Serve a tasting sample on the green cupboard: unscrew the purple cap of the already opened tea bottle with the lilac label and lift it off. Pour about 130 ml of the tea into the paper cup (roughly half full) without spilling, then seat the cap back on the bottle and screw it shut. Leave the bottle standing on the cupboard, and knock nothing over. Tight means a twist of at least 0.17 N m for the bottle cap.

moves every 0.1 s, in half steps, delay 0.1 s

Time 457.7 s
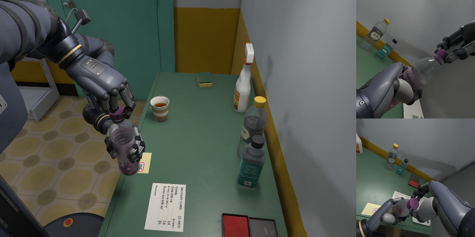C540 R464583357500600505594501465024t514527624i524565625m506565625r490543555l478542551e444519283 L464611351509501400401507491025t516472622i521429625m504437623r488434621l473425609e425599472

R497500501500580504500e497486565
R499502497500592504500
R498500499500596504500
R500500500500598504500e504508553
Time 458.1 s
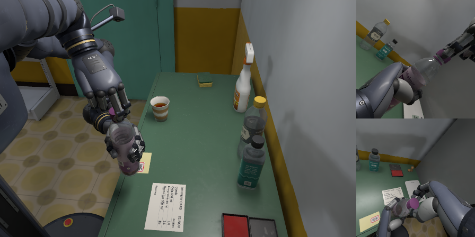C540 R464583358500600505554504416023t514527624i525565625m506565625r490543555l478542551e444517297 L464611351510501400401507491025t516472622i521429625m504437623r488434621l473425609e425599472

R500500500502600505500
R498502499502598505500t505530489i496484494m500488496e515530527
R498502499501598507500t505534486i496482493m500486495e520542514
R498500499502598505500t506535485i496481493
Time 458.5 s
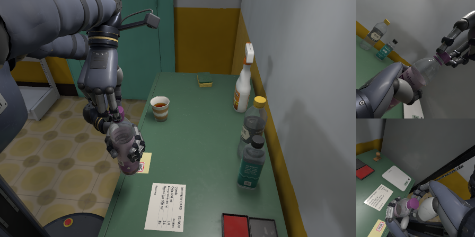C540 R464583358500600505473505404023t515527624i524565625m506565625r490543555l478542551e447523307 L464611351510501400401507491025t516472622i521429625m504437623r488434621l473425609e425599472

R500500500500598504500t506537484i497480493m499485494e519536488
R499500502502598505500t506539483i497479492m499484493e524548470
R498502499502600505500e522544457
R499502497500600504500
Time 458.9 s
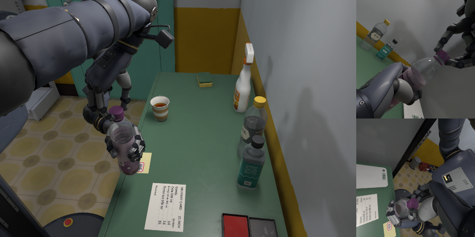C540 R464583358500600505415502448023t515527624i525565625m506565625r490543555l478542551e451531302 L464611351510501400401507491025t516472622i521429625m504437623r488434621l473425609e425599472

R499500497500598504500
R498500499500598504500
R497500501500600504500
R500500500501592503500
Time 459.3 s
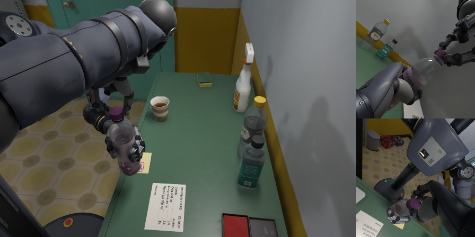C540 R464583358500600504402499521023t515527624i525565625m506565625r490543555l478542551e451532287 L464611351509501400401507491025t516473622i521429625m504437623r488434621l473424609e425599472

R499500497502558501500
R498500499502520501500 Li500514497l499503501
Rt505532487i496482493m500487495
Rt505528490i496484495m500489496
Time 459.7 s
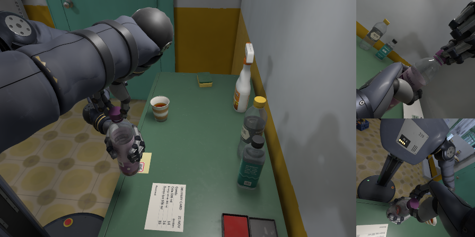C540 R464583358500600505411497545023t515527624i525565625m506565625r490543555l478542551e449531281 L464611351510501400401507491024t516473622i521430624m504437623r488434621l472424609e425599472

hold
hold
Rt502515496i499492497m500494498
Rt499500500i501500500m500499500
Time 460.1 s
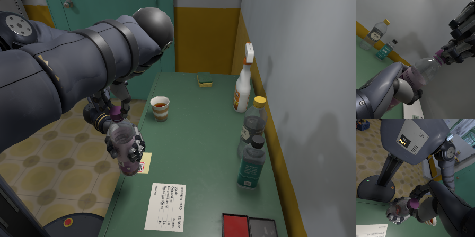C540 R464583358500600505411497545024t515526624i524565625m506565625r490543555l478542551e449531281 L464611351510501400401507491024t516473623i521430624m504437623r488434621l472424609e425599472

Rt500499500i500501500m500501500
R500500500500498500500t500498500i500503500m500503500
Rt500498500i500504500m500504500
Rt500493500i500508500m500508500r500499502l500499501
